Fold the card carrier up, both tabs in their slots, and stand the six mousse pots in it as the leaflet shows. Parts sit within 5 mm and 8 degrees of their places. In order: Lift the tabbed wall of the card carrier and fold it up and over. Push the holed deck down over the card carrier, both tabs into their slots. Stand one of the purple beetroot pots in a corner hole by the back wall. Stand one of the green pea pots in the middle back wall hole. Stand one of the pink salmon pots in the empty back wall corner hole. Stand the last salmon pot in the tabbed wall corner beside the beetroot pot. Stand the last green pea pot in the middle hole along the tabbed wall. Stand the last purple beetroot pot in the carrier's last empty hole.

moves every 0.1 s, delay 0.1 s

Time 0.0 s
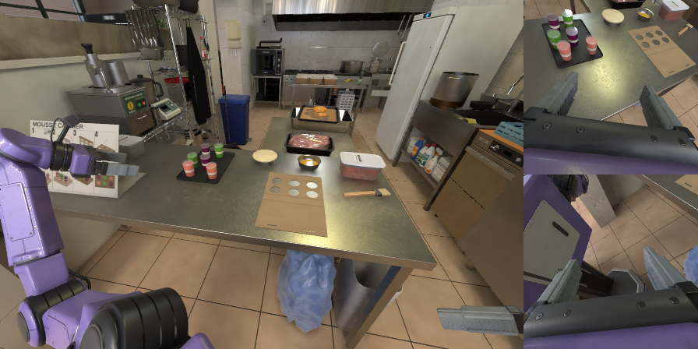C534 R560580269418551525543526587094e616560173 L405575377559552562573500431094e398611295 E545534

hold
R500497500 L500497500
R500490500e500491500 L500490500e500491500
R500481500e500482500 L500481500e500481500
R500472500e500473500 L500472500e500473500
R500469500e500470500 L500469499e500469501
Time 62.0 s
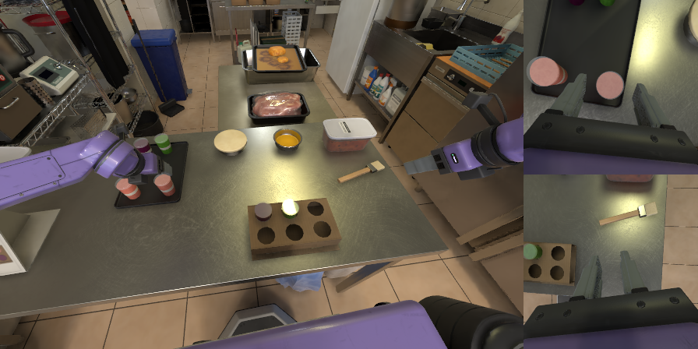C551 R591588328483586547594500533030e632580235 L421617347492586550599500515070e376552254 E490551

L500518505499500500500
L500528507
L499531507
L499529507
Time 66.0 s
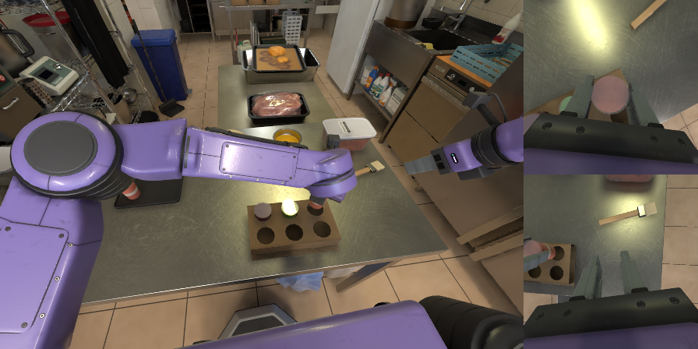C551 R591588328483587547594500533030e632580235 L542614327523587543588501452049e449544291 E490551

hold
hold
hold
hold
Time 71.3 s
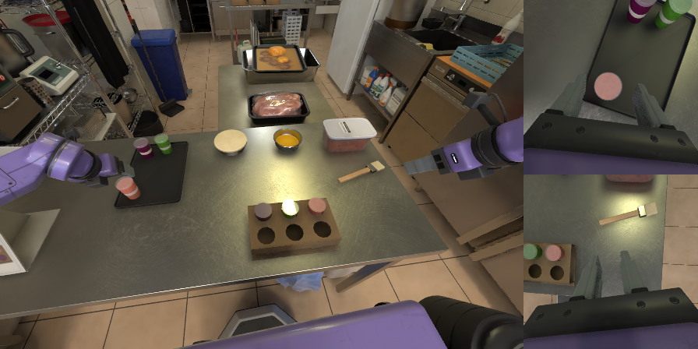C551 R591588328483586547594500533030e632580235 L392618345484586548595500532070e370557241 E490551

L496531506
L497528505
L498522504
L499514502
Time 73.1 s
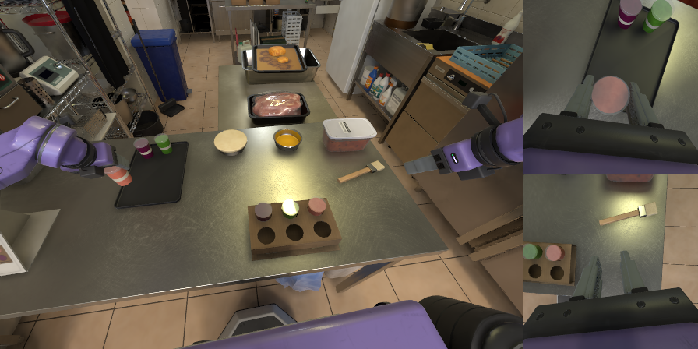C551 R591588328483587547594500533030e632580235 L398607344486586549596500528049e371553241 E490551

L582495471500516500500
L584500470500516500500
L585501470499517499500
L585502470499517499500
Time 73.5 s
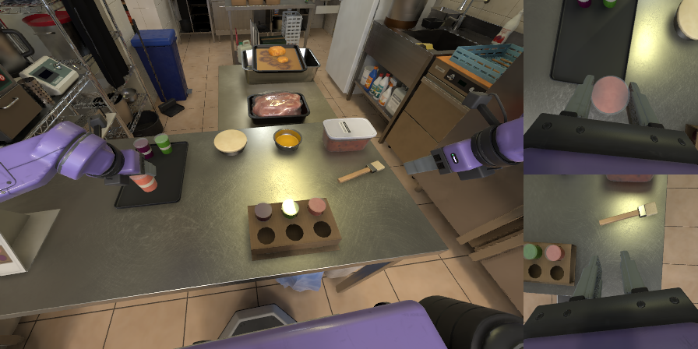C551 R591588328483587547594500533030e632580235 L423604336494586551599501511049e373549243 E490551

L586502470499517499500
L586502470500517500500
L586501469500517500500
L586502469500517499500
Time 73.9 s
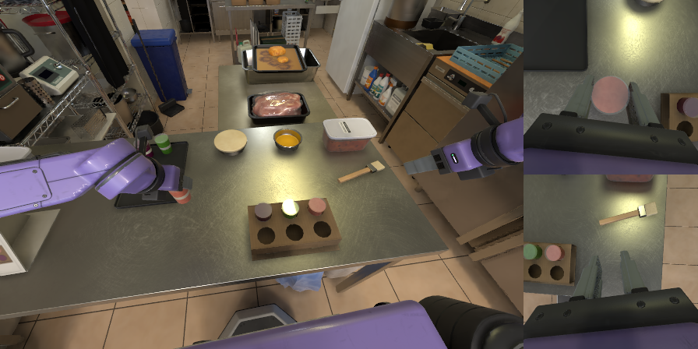C551 R591588328483587547594500533030e632580235 L450605326503586551600501493049e379542251 E490551

L585502468500517499500
L586502469500517499500
L585501469500517499500
L585503469499516499500
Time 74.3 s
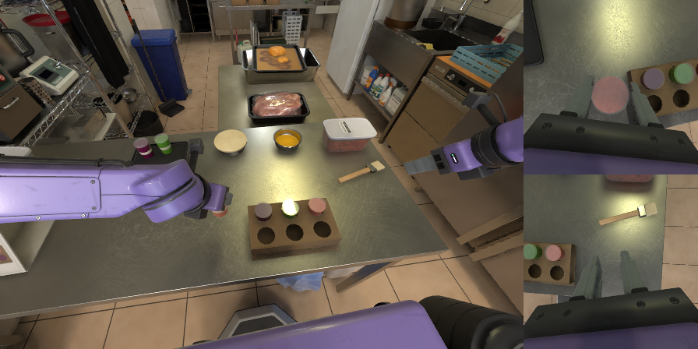C551 R591588328483587547594500533030e632580235 L477605316512586549597501475049e392534264 E490551

L577512471499515499500
L566523475499513499500
L544532483500509499500
L523533491
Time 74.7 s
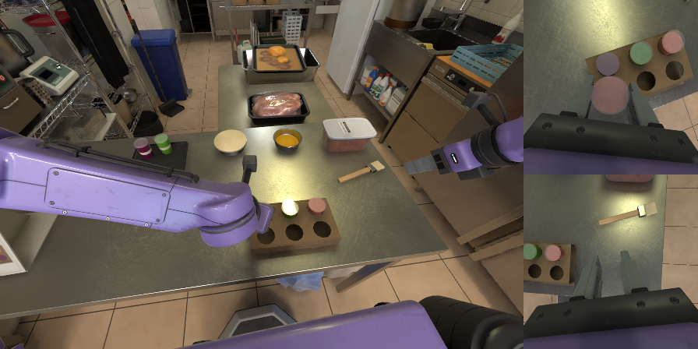C551 R591588328483587547594500533030e632580235 L501609308519587546592501460049e410531277 E490551

L508525496
hold
hold
hold
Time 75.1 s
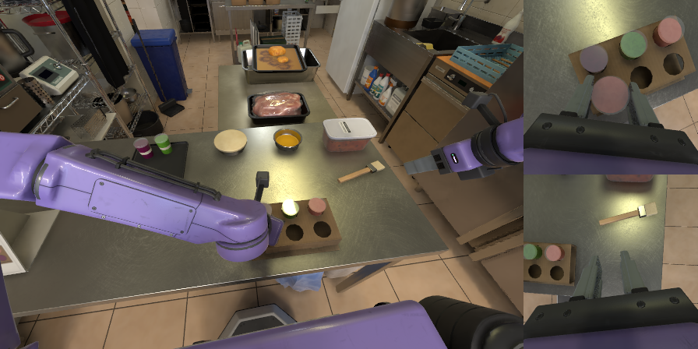C551 R591588328483587547594500533030e632580235 L505617306521586546591500458049e417533282 E490551

hold
hold
L500510500
L500521500
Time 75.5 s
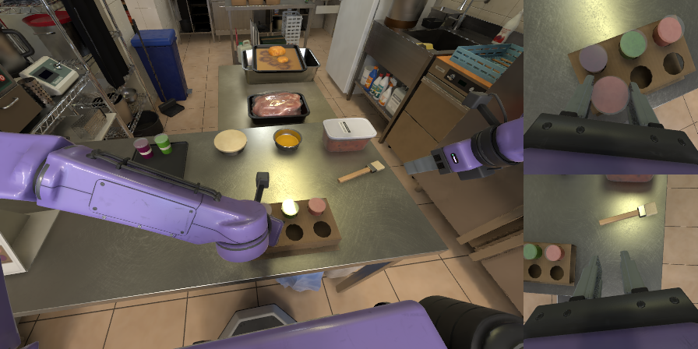C551 R591588328483586547594500533030e632580235 L505617306521586546591500458049e417533282 E490551

L500530500
L500532500
L500528500
L500522499
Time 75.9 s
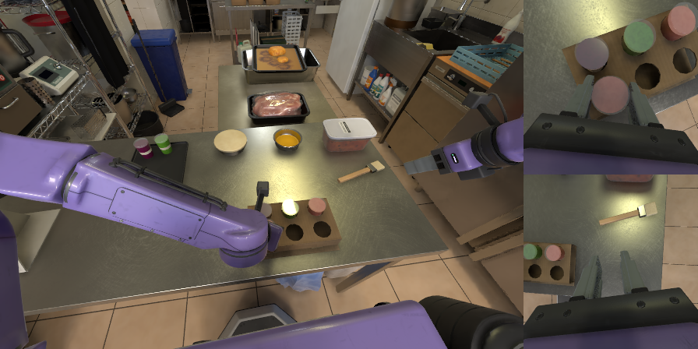C551 R591588328483586547594500533030e632580235 L505626306521586546591500458049e420537285 E490551

L500513499
hold
hold
hold
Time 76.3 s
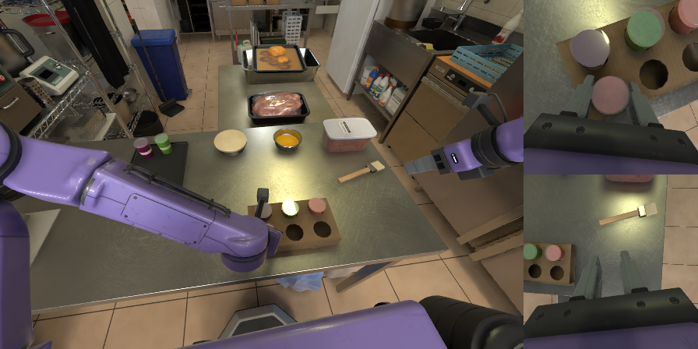C551 R591588328483586547594500533030e632580235 L505631306521586546591500458049e422540288 E490551

L500501499499500500515
L500500500
hold
hold
L499497500
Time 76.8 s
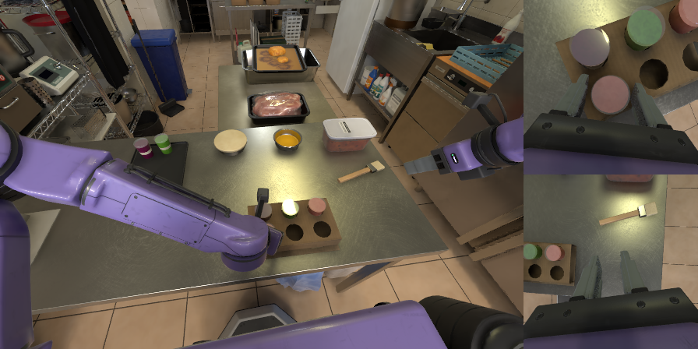C551 R591588328483586547594500533030e632580235 L505631306521587545591500458064e422540288 E490551

L499484500
L498468501
L490452508
L479445517501501500506
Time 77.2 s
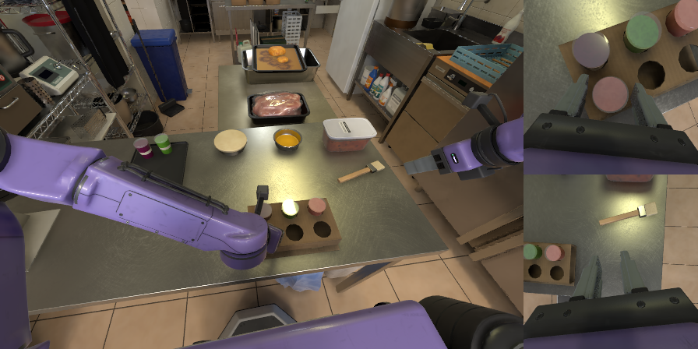C551 R591588328483587547594500533030e632580235 L505627306521587545591500458064e420538286 E490551

L462457533501501499500
L447475545502502499500
L437491555
L433498558502501499500
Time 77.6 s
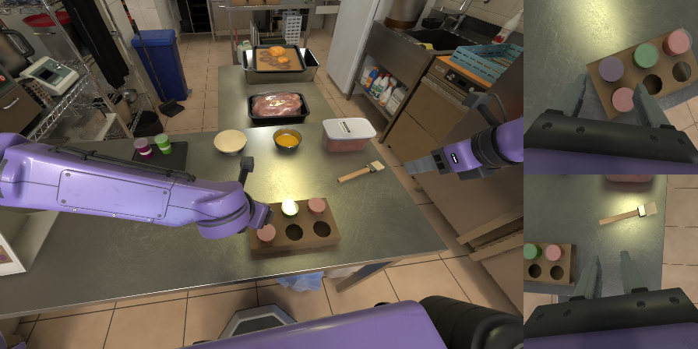C551 R591588328483586547594500533030e632580235 L495612315522586546590500457070e405535278 E490551

L433499558502501499500
L433500557503501499500
L433500557
L432500558502501499500
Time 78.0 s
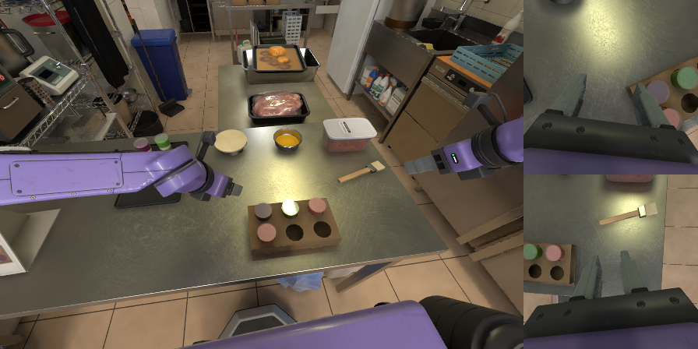C551 R591588328483586547594500533030e632580235 L474612333525585547589499455070e390542269 E490551

L432500559502502499500
L432499559503502499500
L432499558
L432499558503501500500
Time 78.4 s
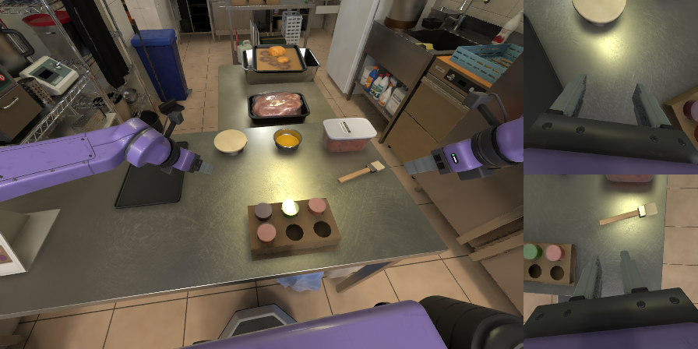C551 R591588328483586547594500533030e632580235 L453612352527583548588499453070e383549265 E490551

L432499558503501500500
L433499558503502499500
L433499558
L434499558503501499500
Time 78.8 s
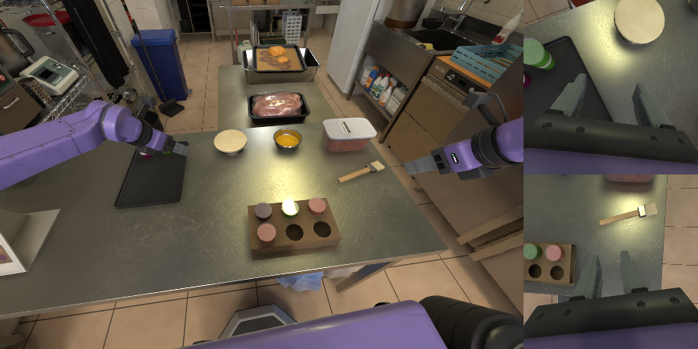C551 R591588328483586547594500533030e632580235 L431612371528582550588499452070e383555267 E490551

L438500555503501499500
L442500552
L456508541502501500500
L473518529
